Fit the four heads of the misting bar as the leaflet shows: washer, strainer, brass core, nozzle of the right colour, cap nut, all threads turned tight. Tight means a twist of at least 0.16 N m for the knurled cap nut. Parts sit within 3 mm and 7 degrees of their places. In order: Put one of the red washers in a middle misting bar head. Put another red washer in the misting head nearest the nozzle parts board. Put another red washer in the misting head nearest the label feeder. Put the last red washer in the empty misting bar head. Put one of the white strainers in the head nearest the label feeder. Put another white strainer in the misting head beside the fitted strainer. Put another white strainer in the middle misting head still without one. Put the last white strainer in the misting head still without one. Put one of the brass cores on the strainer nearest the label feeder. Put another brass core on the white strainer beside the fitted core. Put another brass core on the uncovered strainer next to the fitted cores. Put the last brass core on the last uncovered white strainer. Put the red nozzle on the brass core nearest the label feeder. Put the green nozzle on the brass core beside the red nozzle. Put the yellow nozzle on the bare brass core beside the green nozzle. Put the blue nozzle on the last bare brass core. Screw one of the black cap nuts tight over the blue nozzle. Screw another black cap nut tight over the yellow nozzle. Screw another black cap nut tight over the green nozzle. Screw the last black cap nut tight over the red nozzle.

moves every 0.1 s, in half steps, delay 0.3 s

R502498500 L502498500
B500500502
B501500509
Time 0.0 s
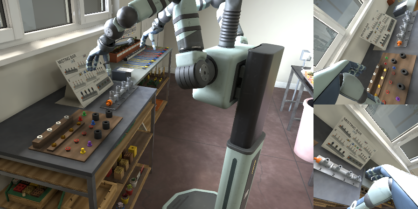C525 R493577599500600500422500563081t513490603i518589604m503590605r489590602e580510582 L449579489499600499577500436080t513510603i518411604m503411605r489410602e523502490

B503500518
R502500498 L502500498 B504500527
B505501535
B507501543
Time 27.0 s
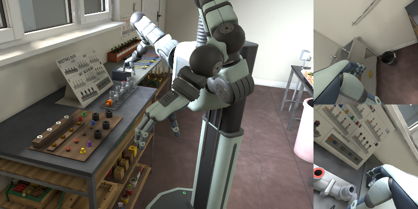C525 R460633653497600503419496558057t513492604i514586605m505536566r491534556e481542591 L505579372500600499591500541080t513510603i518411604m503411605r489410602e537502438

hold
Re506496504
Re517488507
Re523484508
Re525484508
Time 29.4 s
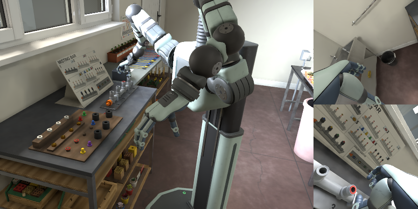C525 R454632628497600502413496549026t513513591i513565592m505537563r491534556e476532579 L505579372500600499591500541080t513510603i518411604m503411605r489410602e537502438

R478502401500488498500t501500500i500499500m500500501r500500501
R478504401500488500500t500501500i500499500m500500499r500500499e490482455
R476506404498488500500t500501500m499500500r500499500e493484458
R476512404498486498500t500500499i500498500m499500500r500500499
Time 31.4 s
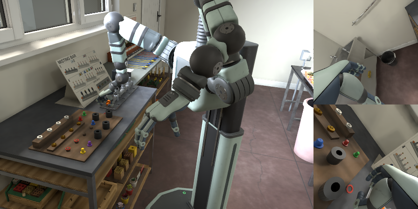C525 R437654560500600500402500521018t514518590i514561591m505537562r492534556e456539543 L505579372500600499591500541080t513510603i518411604m503411605r489410602e537502438

R504536496
R504534498
R502528500
R502518500
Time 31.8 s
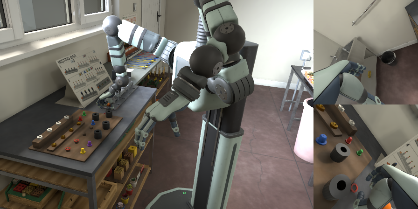C525 R437659560500600500402500521018t514518590i514561591m505537562r492534556e454543543 L505579372500600499591500541080t513510603i518411604m503411605r489410602e537502438

R504512500
hold
hold
hold
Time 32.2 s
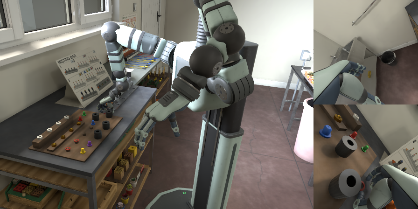C525 R437665559500600500402500521018t514518590i514561591m505537562r492534556e452550544 L505579372500600499591500541080t513510603i518411604m503411605r489410602e537502438

R500502500
R500504500
Ri500500501
hold
Rt500499501
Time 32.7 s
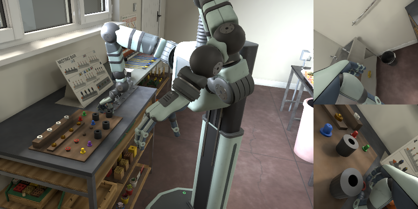C525 R437666559500600500402500521018t514518590i514561590m505537562r492534556e452551544 L505579372500600499591500541080t513510603i518411604m503411605r489410602e537502438

Ri499501502
R504502500t501501501i500500502
Rt501505500i500496501
hold
Ri501495501
Rt500502500i500496501
Rt500502500i500496501
Rt500502500i500496501
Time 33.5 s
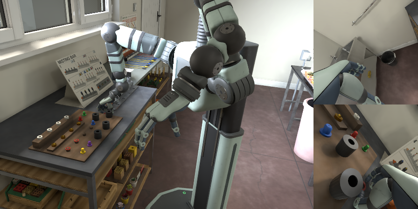C525 R437665559500600500402500521013t514521590i514558591m505537562r492534556e452551544 L505579372500600499591500541080t513510603i518411604m503411605r489410602e537502438

Rt500503500i500496501
Rt500503500i500498501
Rt500500499i500499499
Rt500502498i500497498m500500497r500500498
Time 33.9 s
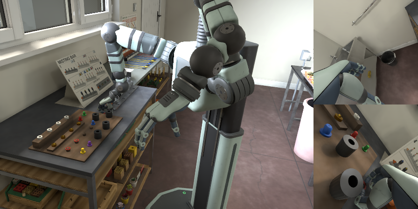C525 R437665559500600500402500521008t514524590i515553591m505537562r492534556e452551544 L505579372500600499591500541080t513510603i518411604m503411605r489410602e537502438

hold
Rt501503499r500500497
Ri500496500m500500497
Rr500500498
Rm500500497r500500498
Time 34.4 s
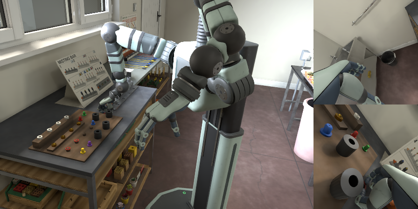C525 R437666559500600500402500521007t514525590i515553590m505537560r492534554e452551544 L505579372500600499591500541080t513510603i518411604m503411605r489410602e537502438

hold
Rt500503499m500500498r500500498
R504498502
R504494500
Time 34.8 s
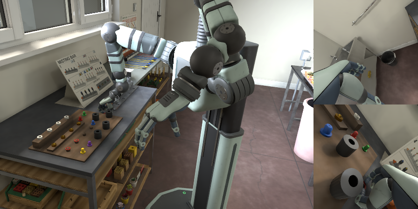C525 R437665559500600500402500521007t515525590i515552591m505537557r492534551e452551544 L505579372500600499591500541080t513510603i518411604m503411605r489410602e537502438

R502490500m500501499r500501499
R502486500t500504499i501495498r500501499
R502484500
R502482500
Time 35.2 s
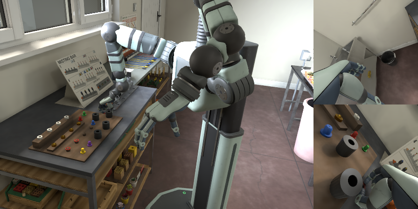C525 R437665559500600500402500521007t515525590i515552592m505537555r492534550e452550544 L505579372500600499591500541080t513510603i518411604m503411605r489410602e537502438

R502480500
R502480500
R502478500
R502478500
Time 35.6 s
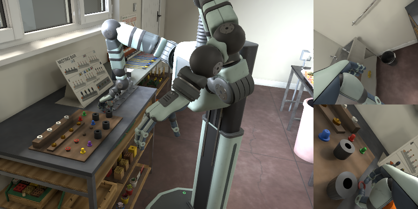C525 R437661559500600500402500521008t514524591i515551592m505538554r492535549e453547543 L505579372500600499591500541080t513510603i518411604m503411605r489410602e537502438

R502486500
hold
hold
hold
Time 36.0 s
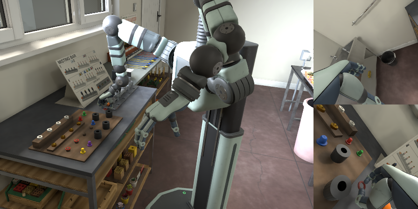C525 R437657559500600500402500521008t514524591i515551592m505538554r492535549e454543543 L505579372500600499591500541080t513510603i518411604m503411605r489410602e537502438

hold
R502488504
R503476508
R506462522500502500500
R509450535
R510440551500502500500
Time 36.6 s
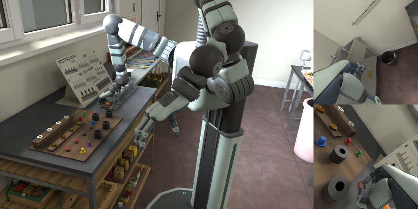C525 R437655560500600500402500521008t514524591i515551592m505538554r492535549e455541543 L505579372500600499591500541080t513510603i518411604m503411605r489410602e537502438

R513436561500504500500
R513436567
R513442565500504500500
R511452559
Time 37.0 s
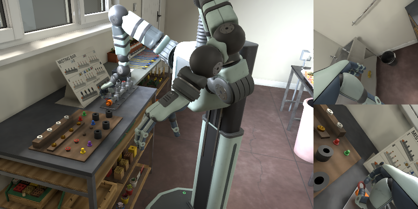C525 R438644569500600500403500523008t514524591i515551592m505538554r492535549e460532548 L505579372500600499591500541080t513510603i518411604m503411605r489410602e537502438

R510464553500502500500
R509486541500502500500
R508506529500502500500
R503514518
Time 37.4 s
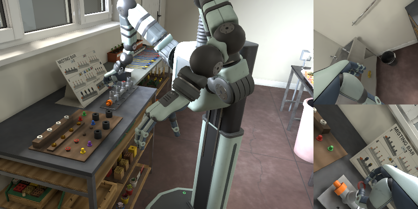C525 R441632583500600500403500525008t514524591i515551592m505538554r492535549e469523555 L505579372500600499591500541080t513510603i518411604m503411605r489410602e537502438

R502514506
hold
hold
hold
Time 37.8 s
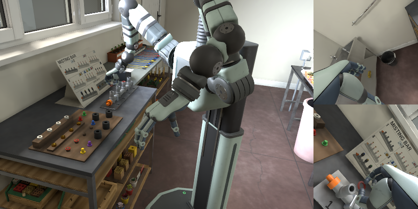C525 R442634589500600500403500526008t514524591i515551592m505538554r492535549e470524560 L505579372500600499591500541080t513510603i518411604m503411605r489410602e537502438

R504500500
hold
R502508498
R504518498
R504526500
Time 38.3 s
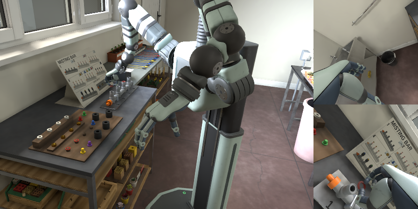C525 R442634589500600500403500526008t514524591i515551592m505538554r492535549e470524561 L505579372500600499591500541080t513510603i518411604m503411605r489410602e537502438

R502528500
R502522500
R502514498
hold
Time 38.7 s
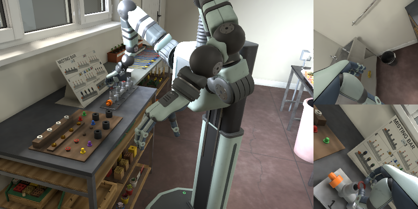C525 R442638589500600500403500526008t514524591i515551592m505538554r492535549e468527563 L505579372500600499591500541080t513510603i518411604m503411605r489410602e537502438

R504500500
hold
hold
Rt501504499i501497499r500501499
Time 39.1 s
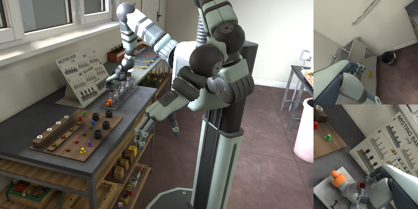C525 R442642589500600500403500526008t514524591i515551592m505538554r492535549e467530565 L505579372500600499591500541080t513510603i518411604m503411605r489410602e537502438

R502498498500498500500t500501500i500499500r500501500
Rt500499500i500501500r500499500
Rr500499501
Rt500498500i500502500
Rt499496500i499505500m500499503r500500502
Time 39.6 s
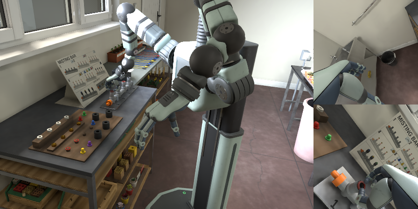C525 R442642589500600500403500525008t514524591i515551592m505538554r492535548e467530565 L505579372500600499591500541080t513510603i518411604m503411605r489410602e537502438

Rt499493500i499508500m500500505r500499504
Rt499492501i499509500m500500505r500499505
Rt500496500m500500505
Rr500500503
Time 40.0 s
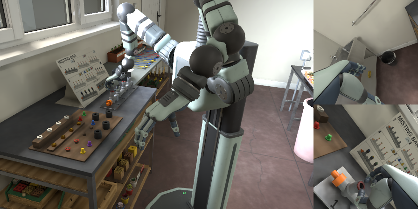C525 R442642589500600500403500525012t514521591i515555592m505537556r492534550e467530565 L505579372500600499591500541080t513510603i518411604m503411605r489410602e537502438

R502496500t500500499
R502490500
R502480500
R504470500
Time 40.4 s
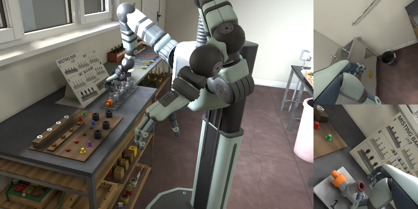C525 R442642589500600500403500525021t514516591i514562592m505537562r492533555e467530565 L505579372500600499591500541080t513510603i518411604m503411605r489410602e537502438

R502466498
R502474498
R502484500
R502492500
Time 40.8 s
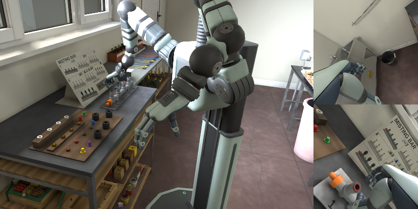C525 R442638589500600500403500525021t514516590i514563592m505537562r492534556e469527563 L505579372500600499591500541080t513510603i518411604m503411605r489410602e537502438

hold
hold
R504486500
R504472500
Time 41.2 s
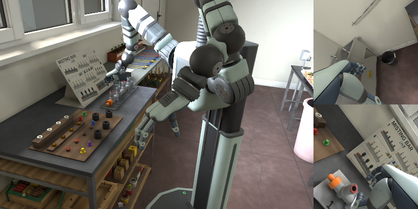C525 R442635588500600500403500525021t514516590i514563592m505537562r492534556e470525561 L505579372500600499591500541080t513510603i518411604m503411605r489410602e537502438

R502462498
R502458498
R502466500
R502478500
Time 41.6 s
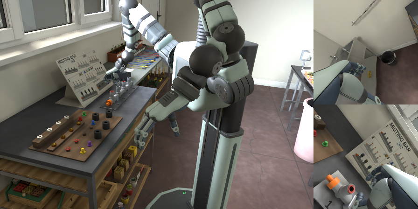C525 R442631589500600500403500525021t514516590i514563592m505537562r492534556e471523560 L505579372500600499591500541080t513510603i518411604m503411605r489410602e537502438

R502488500
hold
R502498500500498502500
hold
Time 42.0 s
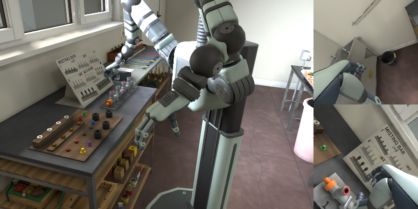C525 R442625588501600500403501525021t514516590i514563592m505537562r492534556e474518556 L505579372500600499591500541080t513510603i518411604m503411605r489410602e537502438

R502498500500500500500
hold
hold
hold
